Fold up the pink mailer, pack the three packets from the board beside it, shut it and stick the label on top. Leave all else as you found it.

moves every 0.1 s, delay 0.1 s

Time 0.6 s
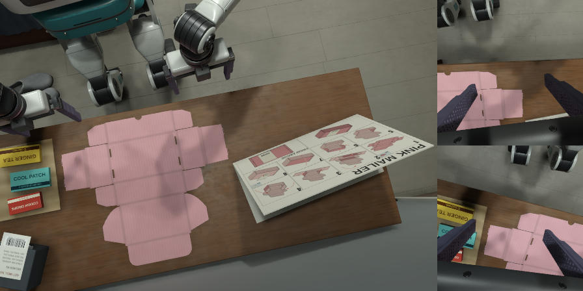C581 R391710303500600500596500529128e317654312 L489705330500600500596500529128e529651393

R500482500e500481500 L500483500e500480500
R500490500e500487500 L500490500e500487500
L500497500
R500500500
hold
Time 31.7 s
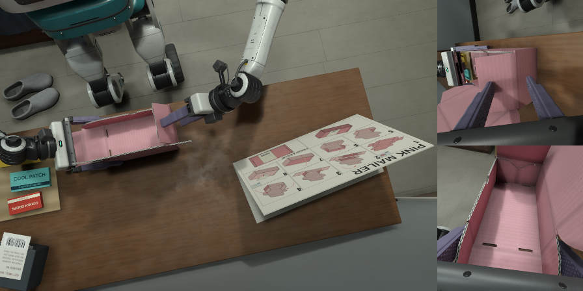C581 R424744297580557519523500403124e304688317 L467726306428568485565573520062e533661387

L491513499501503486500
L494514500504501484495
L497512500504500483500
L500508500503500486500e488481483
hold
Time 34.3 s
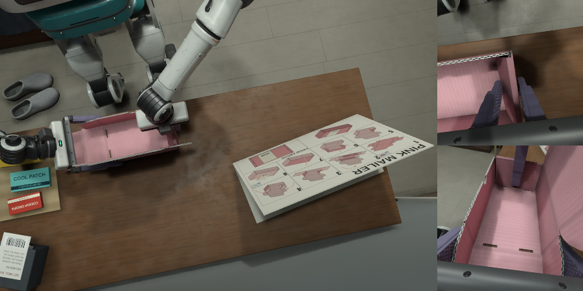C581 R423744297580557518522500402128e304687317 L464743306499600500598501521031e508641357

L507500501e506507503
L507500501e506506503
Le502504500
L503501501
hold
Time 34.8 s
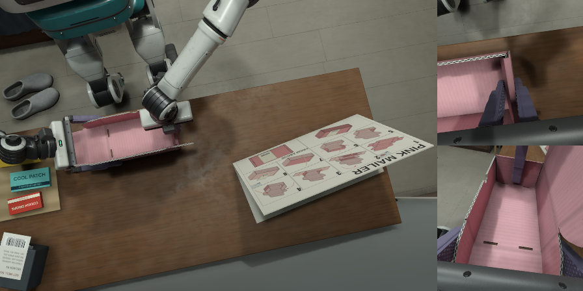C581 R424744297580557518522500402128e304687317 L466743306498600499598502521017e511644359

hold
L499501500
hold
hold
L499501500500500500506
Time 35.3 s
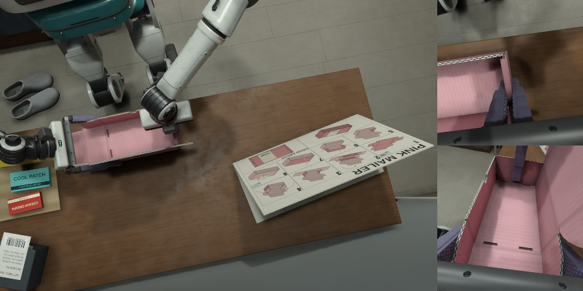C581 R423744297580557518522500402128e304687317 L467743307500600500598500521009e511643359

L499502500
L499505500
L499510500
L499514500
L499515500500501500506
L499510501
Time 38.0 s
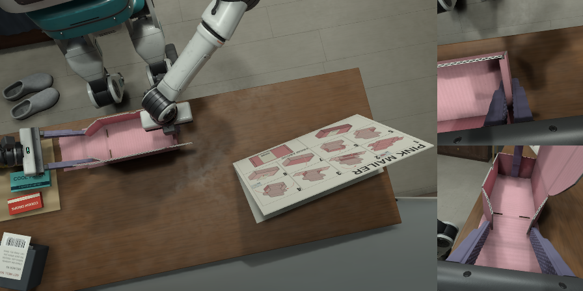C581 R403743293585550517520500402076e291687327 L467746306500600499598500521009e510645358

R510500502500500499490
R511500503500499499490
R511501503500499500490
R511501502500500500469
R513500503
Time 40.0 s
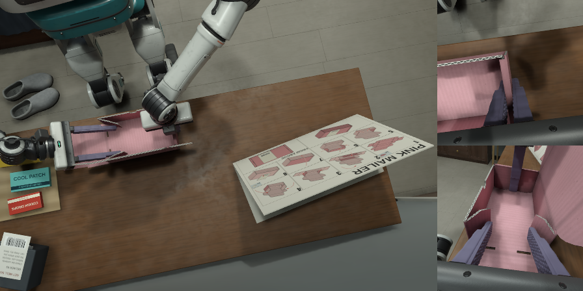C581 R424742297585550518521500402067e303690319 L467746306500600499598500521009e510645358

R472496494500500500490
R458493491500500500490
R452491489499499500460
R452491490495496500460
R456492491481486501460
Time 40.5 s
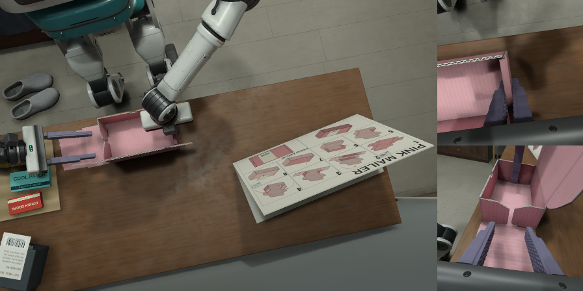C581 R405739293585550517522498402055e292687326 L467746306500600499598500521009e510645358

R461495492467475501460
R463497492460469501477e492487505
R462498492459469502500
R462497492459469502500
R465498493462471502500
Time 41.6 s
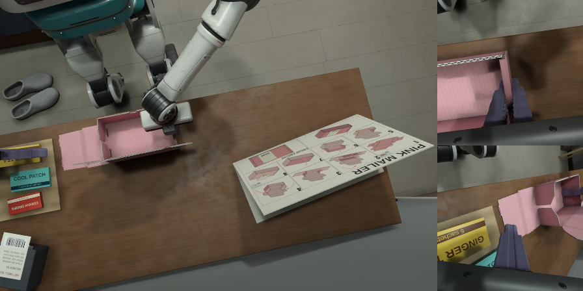C581 R375736287569570514572434477000e281677336 L467746306500600500598500521009e510645358

R500501503 L500502501499500507500
L500501501499500509500
L500501501499500509500
L500500501499500508500
R501500500 L500500501499500507500
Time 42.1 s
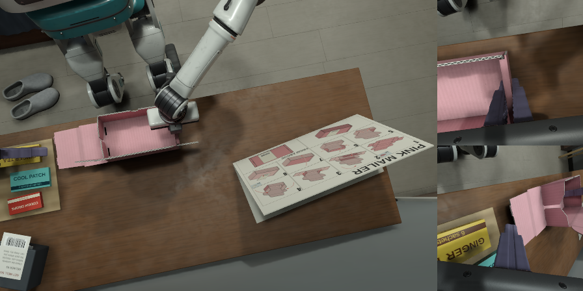C581 R374736288569571514572434477000e281677336 L467746306488599497597512520009e516648363

R508501501
R516501503
R521501505
R523501505
R518499504 L500501499501500496500
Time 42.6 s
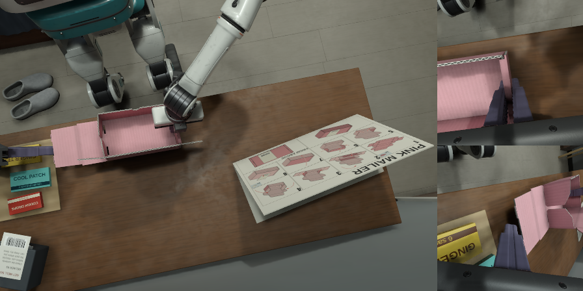C581 R380736289569571514572434477000e283678334 L467746307483598496596518520009e519650366

R510497502 L500501499502500491500
R507497501 L499502500503500488500
R507497501500500500524 L499502500503500489500
R505498501501500497500 L500502500502500493500
R502500501501500494540
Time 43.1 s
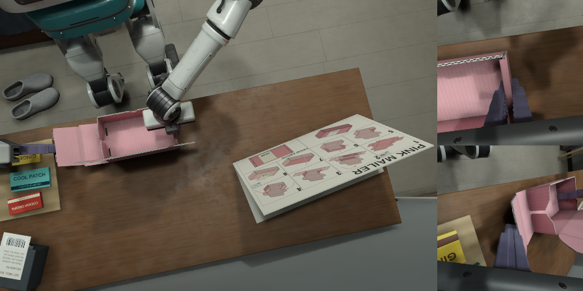C581 R387735291569571514572434477000e285679331 L467746307498600499598502520009e512646359

R503496500499499494540
R508489501498497495540
R516484503496496496533
R523481504494495498500
R530482506493494499500
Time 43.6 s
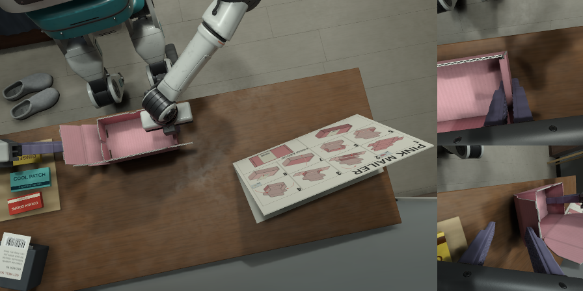C581 R391731292575564516566427481062e285680331 L467746306500600499598500521009e511646358

R534484507493494498500e514499484
R534490508494494498500e517502483
R533495507494494499500e518505484
R530501506493495500500
R526506506492495502500
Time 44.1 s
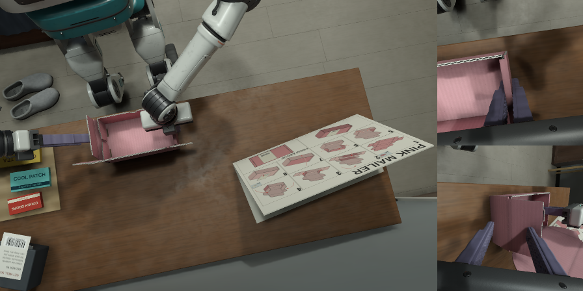C581 R409724295575565516566425498062e294682323 L467746306500600500598500520009e511646358

R520510505492494506500
R514512504492494509500
R510513502494496512500
R507514502496498515495
R504513501497499517500
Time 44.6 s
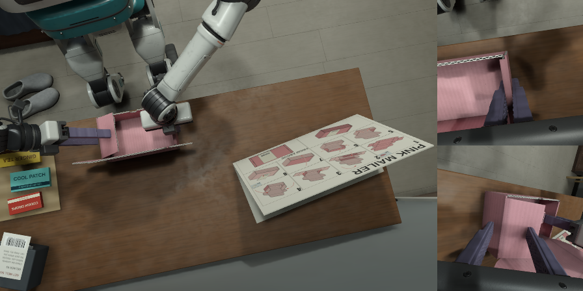C581 R419729297564576513574435515062e305682314 L467746306501600500598500520009e511646358

R502511501497500516500
R500506500498501510500
R499503499499500504500
hold
R500501500
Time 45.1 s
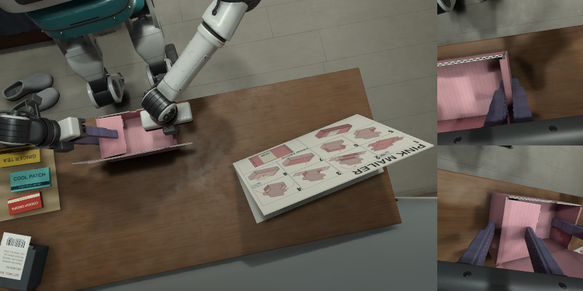C581 R420733298546588510586453518057e316678308 L467746306500600500598500520009e511646358

hold
hold
R500504500498500508496
R499507500497500515490
R499507500497500518500 L500502500
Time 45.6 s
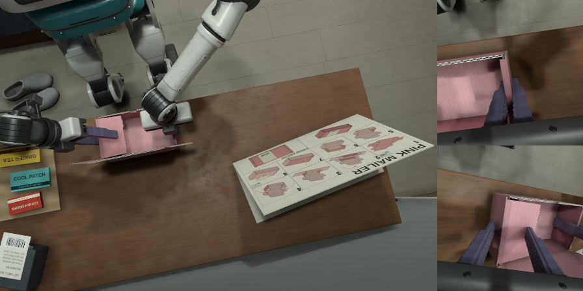C581 R420734298542590509588457519057e318677307 L467746307501600500598500520009e511646358

R498508499496500518482
R498507499496500518500
R498507499496500517490
R498508499497500514490
R498509500498500509500
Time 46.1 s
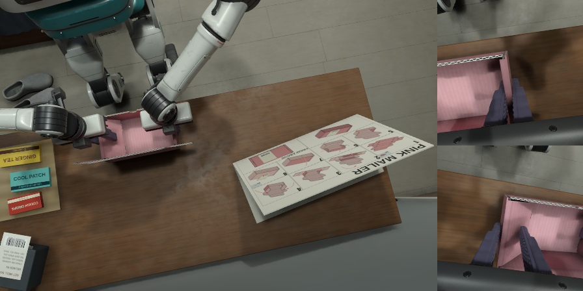C581 R418737297509600502598491520034e337671302 L467746307501600500598500520009e510646358

R499516500499500504500
R499521499
R499515499
R498506500500500500470
R497501499
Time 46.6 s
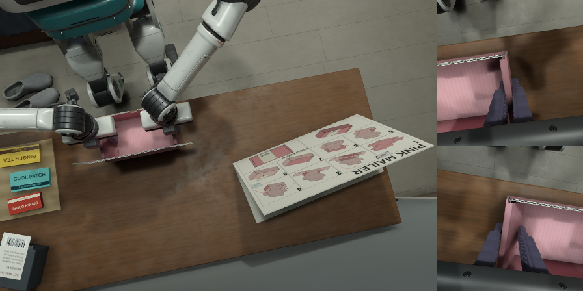C581 R418744297500600500598500520030e343672302 L467746307501600500598500520009e511646358

R495500499
R495500499500499501500
R495500499
hold
hold
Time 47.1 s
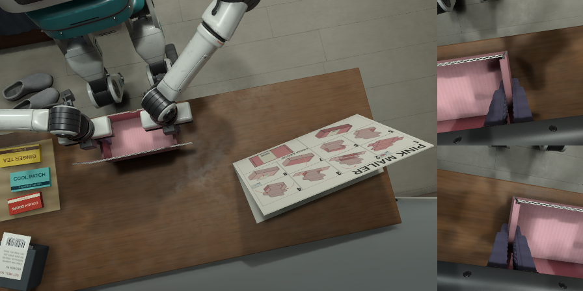C581 R415743297500600500598500520009e340672302 L467746307500600500598500520009e511646358

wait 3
R500501500500500500506
hold
R500505500
R500510500
R500514500
R500516500500499500506
R499511500
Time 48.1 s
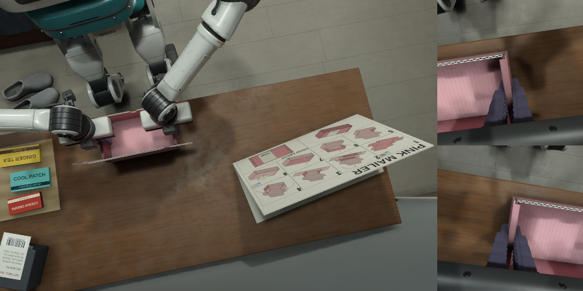C581 R415744297500600500598500520009e341672302 L467746307500600500598500520009e510646358

R499505501
R500504501501500500500
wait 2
R500503501501500500521 L500502502500500500521
L500501503
hold
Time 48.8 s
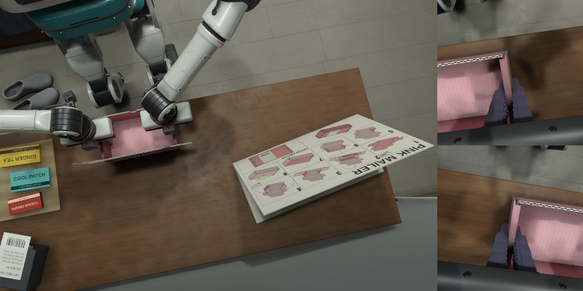C581 R415746297500600500598500520009e341673302 L467746307500600500598500520009e511646358

R499501500 L500500502
R500494499500500500500 L500493500
R500483500 L500483499
R500470500 L500470500e500483507
R500460500e500477499 L500460500e500478510
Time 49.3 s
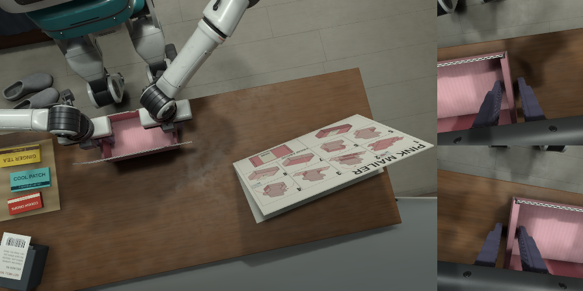C581 R415741297500600500598500520030e340672302 L467741307500600500598500520030e511644359

R500461500 L499461500
R500469500500500500470 L500470500501500500470
R500483500 L501483500
R500494500 L500493500
R500499500
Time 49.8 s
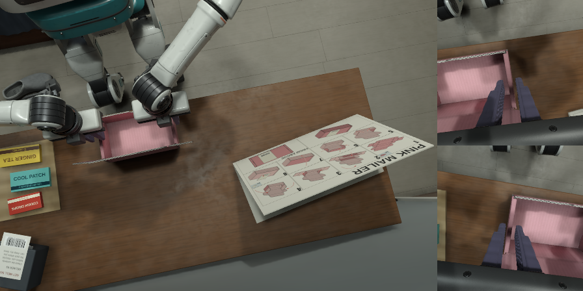C581 R415725297500600500598500520007e340663301 L467725308500600500598500520012e511636364

hold
R500503500 L500504500
R500506500 L500507500
R500510500 L500510500
R500512500 L500511500
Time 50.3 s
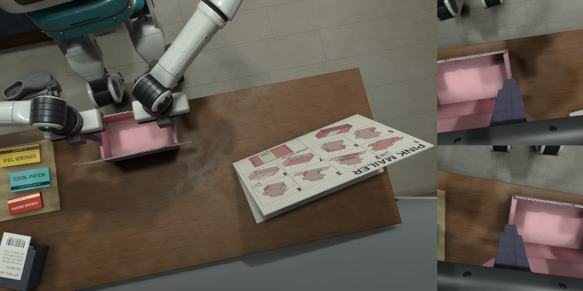C581 R415727297500600500598500520000e340663301 L467727307500600500598500520000e511636363

R500511500 L500511500
R500510500 L500510500
R500510500 L500511500
R500514499 L501514500500500500500
L501515500
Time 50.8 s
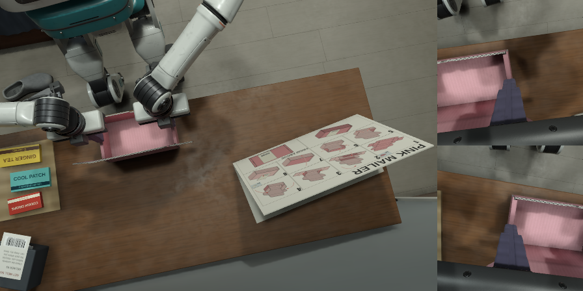C581 R416730297501600499598499520000e340665301 L466730307500600499598500520000e511638362

R499514499
hold
hold
hold
R495494499501500501530 L503496501506490507540
R488476499 L506479502512479513500e509501509
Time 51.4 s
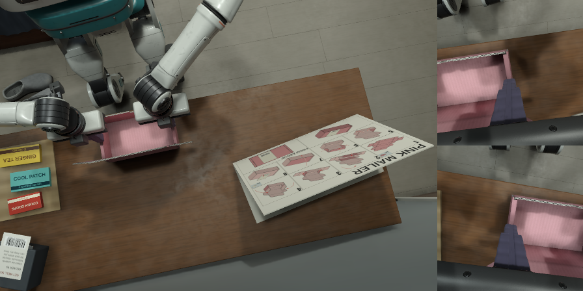C581 R416730297501600499598499520000e340665301 L466730307500600499598500520000e511638362

R475471497498500500500 L512465502512475514500
R460482496497501500500 L517461503512476514500
R454493493497501499500 L524467501512476515500
R453498492497501500540 L529471500513476515500
R453501493497501500540 L530471501513476514500
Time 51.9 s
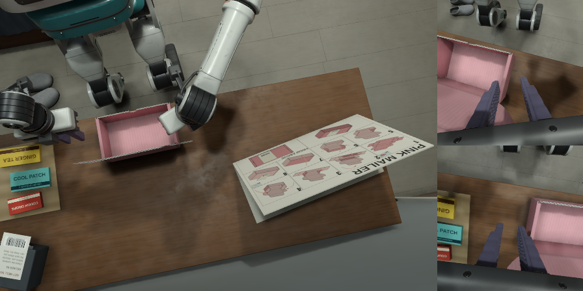C581 R399721295501600496598499519030e324661304 L475714308471594515578514561040e518640369

R453504493497501500540 L529471500513476514500
R453508494497502500540 L525473498512476514500
R454511495497502500538 L519477494512476514500
R454512495496501500500 L507482486513476514500e497508493
R454513495496501500500 L493487478513477514500e493508488
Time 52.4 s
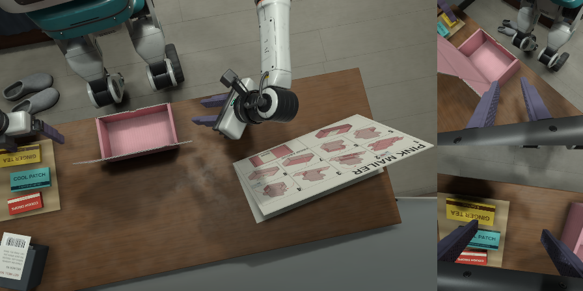C581 R373724291502599490599499517128e299663316 L489698307438577515537512592040e522645372

R454514495496502500500 L482491472512477514500
R457512495496502500500 L476494469512476514500
R474507497 L474495467512475514500
R492503499 L476495469511477513500
L486498480507486508500
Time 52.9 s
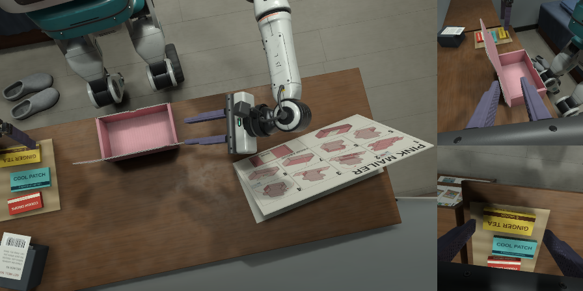C581 R351730289503598483599500515128e282665333 L480693292417555498491491599040e520651367

R500500500 L495499493502495503500
hold
hold
R500515497
R500529495
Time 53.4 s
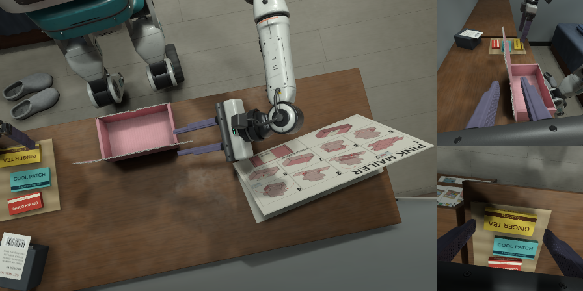C581 R351730289502599483599500514128e282665333 L476692287414549490480484597040e521652367

R501534494e503505496
R501530494
R500518496
hold
hold
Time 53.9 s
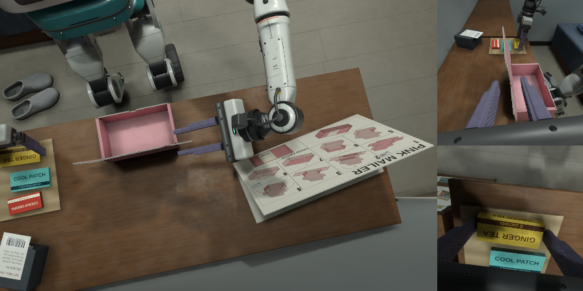C581 R351745286502599483599500514128e283668331 L476692287414549490480484597040e521652367

R501500500500501500494
R501500500
hold
hold
R500500500500500500494
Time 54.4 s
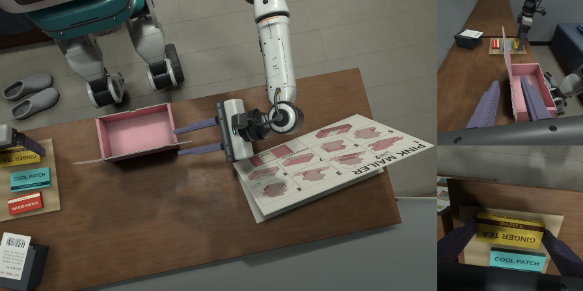C581 R351745286502599483599500514122e283668331 L476692287414549490480484597040e521652367

hold
R500500500500500500494
hold
R500500500500500500494
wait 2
R506479501500499500500
R514460502
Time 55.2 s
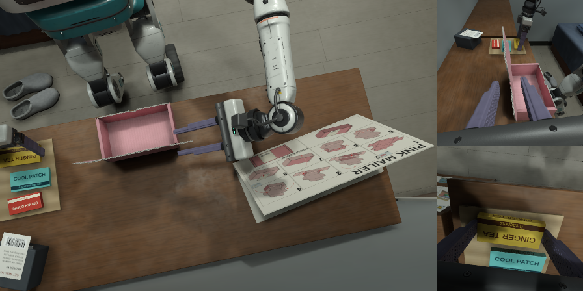C581 R351744286502599483599500514118e283668331 L476692287414549490480484597040e521652367

R529463503500498500500
R542476504500497500500
R549483504e535494466
R550485505500498500500e540492469
R550486506500497499500e541492472
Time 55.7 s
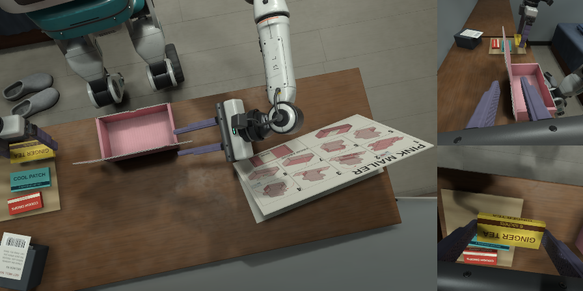C581 R372728288502599483598501517118e295665319 L476692287414550490480484597040e521652367

R551488506500497499500
R551491507
R551494509
R551497511
R551498512
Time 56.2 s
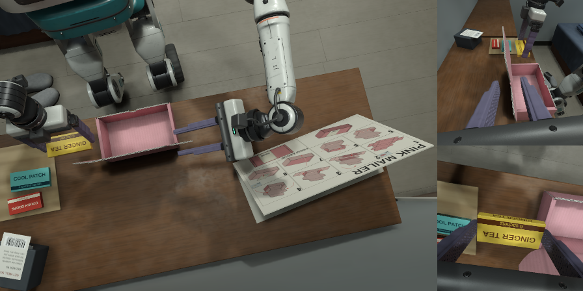C581 R400722292503599483598501520118e320662305 L476692287414550490480484597040e521652367

R550498512
R550499512
R551500512
R550503511
R542516510
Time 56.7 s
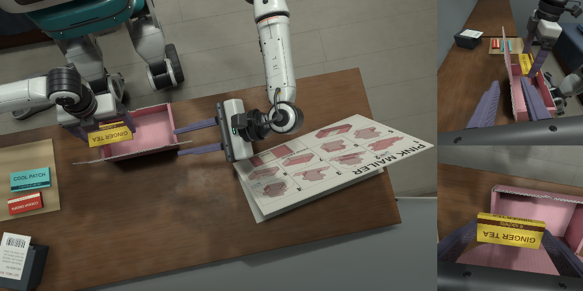C581 R428722299503599483598501520118e349661301 L476692287414550490480484597040e521652367

R533531508
R521543504
R510547502
R503538500 L500500500
R500525500500500499510
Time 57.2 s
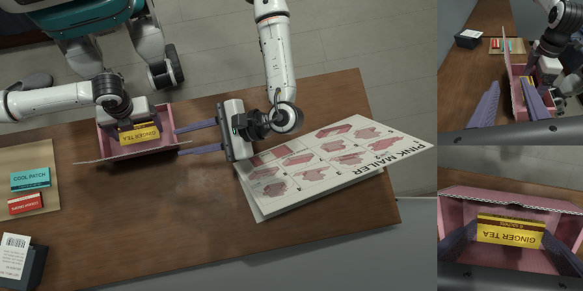C581 R441742302503599483598500520118e365669304 L476692287414550490480484597040e521652367

R499512500
hold
hold
hold
hold
R500476500
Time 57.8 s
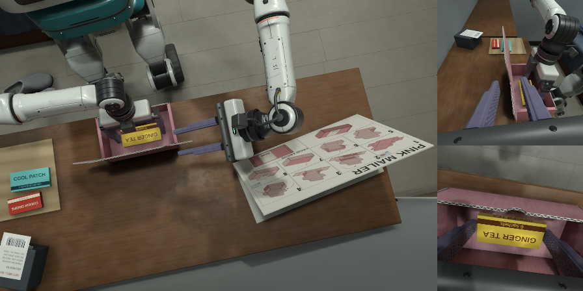C581 R441746302504598483598500520128e364673304 L476692287414549490480484597040e521652367

R499453500
R493447499
R485453497
R469470492
R454488489
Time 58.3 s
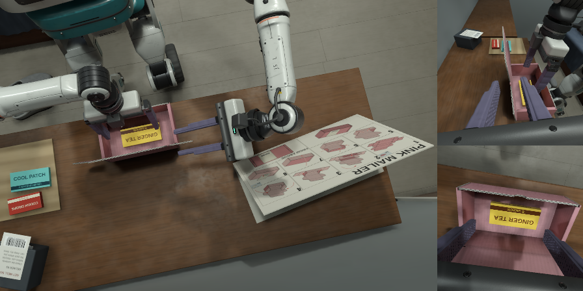C581 R438725301504598483598499520128e361662303 L476692287414549490480484597040e521652367

R447498487
R446501487500500501500
R446502487
R447502487
R447503486
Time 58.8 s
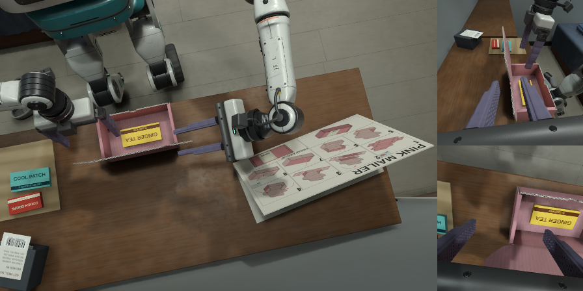C581 R410722295504598482598499520128e332661302 L476692287414549490480484597040e521652367

R448504484
R450506480500501501500
R452509475500502501500
R453510473501503501500
R454510472500503501500
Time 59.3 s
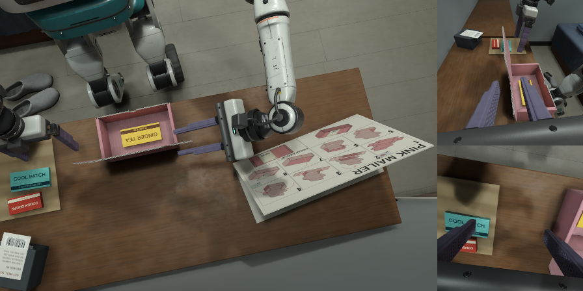C581 R382725284504598483598500519128e306664311 L476692287414549490480484597040e521652367

R455510471
R458510473500502500500
R474506484500502500500
R491501495
hold
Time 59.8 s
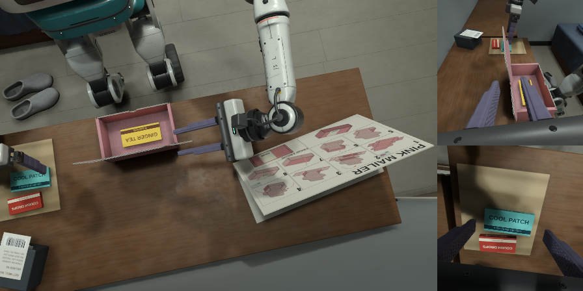C581 R360730271503599483599499515128e293666320 L476692287414550490480484597040e521652367

hold
R501515498
R501529495e504506497
R501534494e504507497
R501530495
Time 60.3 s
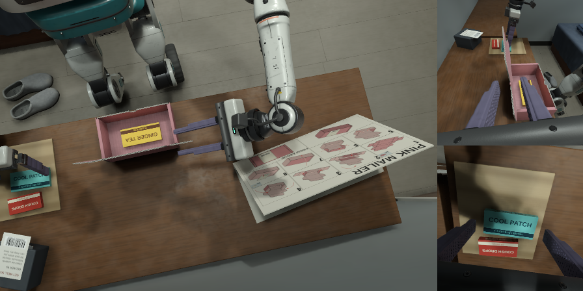C581 R360736270503599483599500515128e294668320 L476692287414549490480484597040e521652367

R501519497
hold
hold
R500499500500500500494
hold
R500500500
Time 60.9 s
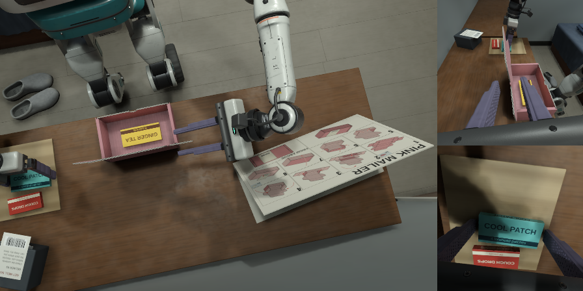C581 R360745268503599483599500515128e295670319 L476692287414549490480484597040e521652367

hold
R500500500500500500494
hold
R500500500500500500494
hold
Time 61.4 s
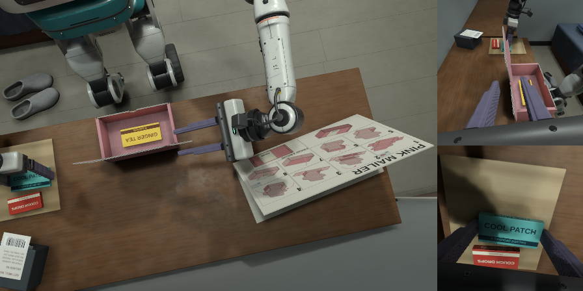C581 R360745268503598483599500515114e295670319 L476692287414549490480484597040e521652367

hold
hold
R504479502500500500494
R511461506500499500500
R522464516500498500500
R532476525
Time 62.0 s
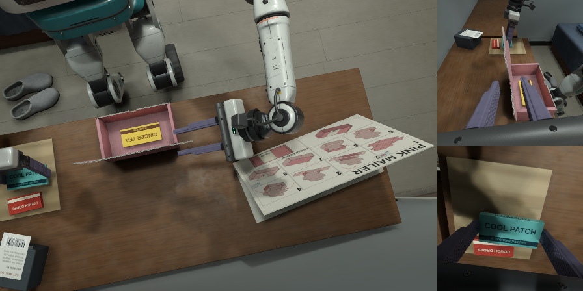C581 R364734270503598482599500516113e295667319 L476692287414549490480484597040e521652367

R537482528500498500500
R538484528
R539487528501498500500
R540488527501498500500e532491483
R543490523
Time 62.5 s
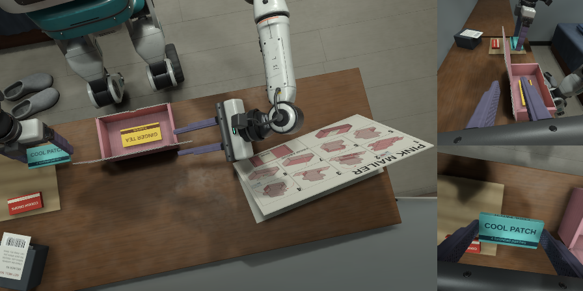C581 R384725286503598483598500520113e306664311 L476692287414550490480484597040e521652367

R545494519
R547497515
R549498512
R549499511
R549499512
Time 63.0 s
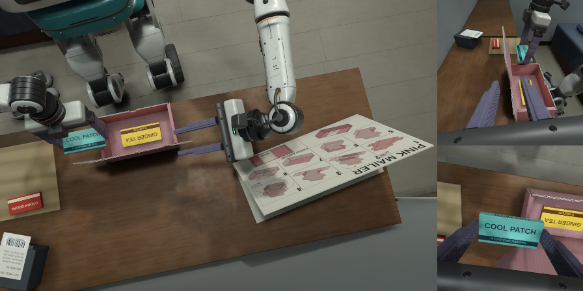C581 R410722295503599483598501520113e331661302 L476692287414550490480484597040e521652367

R549499512
R548500511
R544510510
R537522509
R525536506
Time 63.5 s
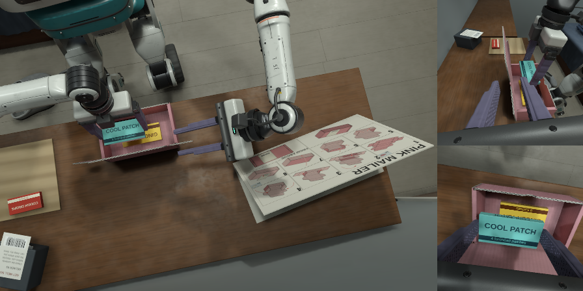C581 R436725301503599483598501520113e358661302 L476692287414550490480484597040e521652367

R513543502
R504536500
R500524500500499499512
R499512500
hold
